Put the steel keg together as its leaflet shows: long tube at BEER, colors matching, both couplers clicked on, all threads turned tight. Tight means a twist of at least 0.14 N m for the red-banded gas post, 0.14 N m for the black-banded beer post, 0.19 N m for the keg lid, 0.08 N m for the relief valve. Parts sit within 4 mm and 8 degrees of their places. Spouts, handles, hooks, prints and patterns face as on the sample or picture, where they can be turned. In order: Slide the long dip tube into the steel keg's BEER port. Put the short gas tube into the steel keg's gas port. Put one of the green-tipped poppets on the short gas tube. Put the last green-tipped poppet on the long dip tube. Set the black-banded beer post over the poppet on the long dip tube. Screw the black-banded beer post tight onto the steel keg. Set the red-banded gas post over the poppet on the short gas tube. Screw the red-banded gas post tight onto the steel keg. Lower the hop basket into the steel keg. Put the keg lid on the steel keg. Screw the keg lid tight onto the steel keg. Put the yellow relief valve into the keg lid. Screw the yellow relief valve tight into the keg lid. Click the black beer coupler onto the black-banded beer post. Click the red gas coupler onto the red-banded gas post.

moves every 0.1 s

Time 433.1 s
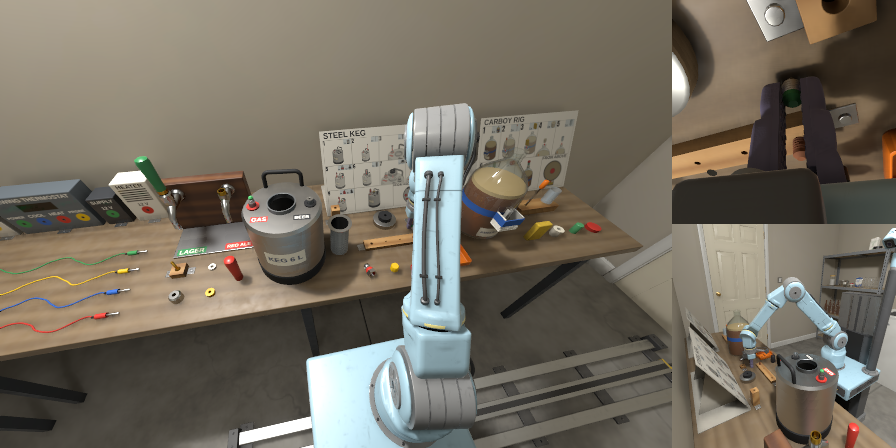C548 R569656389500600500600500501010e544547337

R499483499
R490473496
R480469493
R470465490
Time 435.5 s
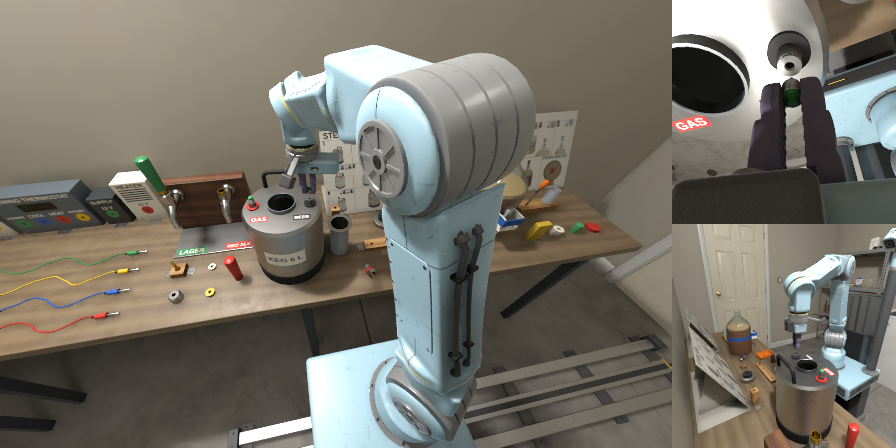C547 R484592360500600499600500498010e522522290

hold
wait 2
R500501500
R500503501501500499500
R500505501501500498500
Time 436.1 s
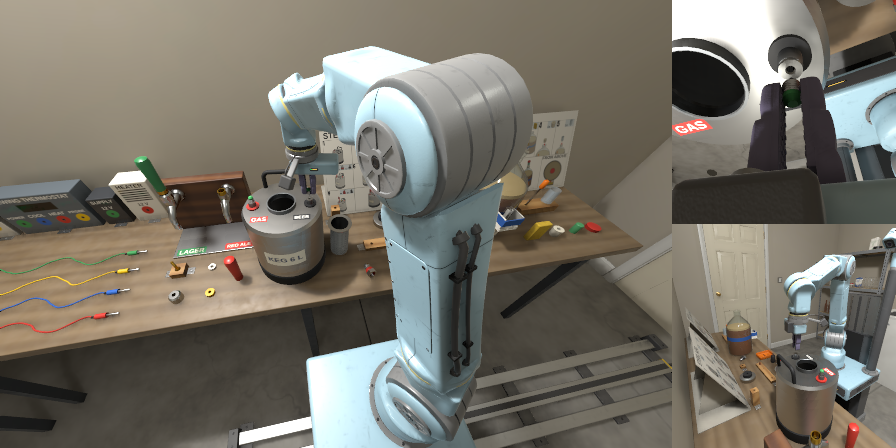C547 R484593360501600500600499498010e521522290

R500505500
R500505500
R500505500
R500506500
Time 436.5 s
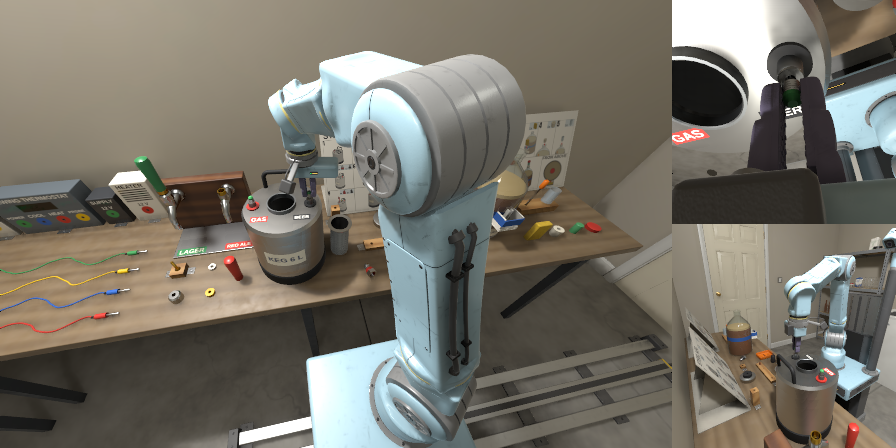C547 R484596360501600500600499498010e521523291

R500506500
R500504500
hold
hold
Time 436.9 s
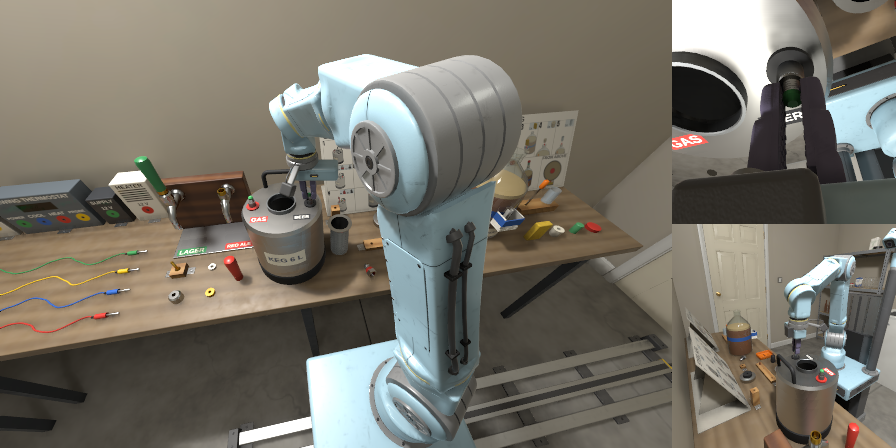C547 R484597360501600500600499498010e520523291

R500500500500500500510
R500500500500500500508
hold
hold
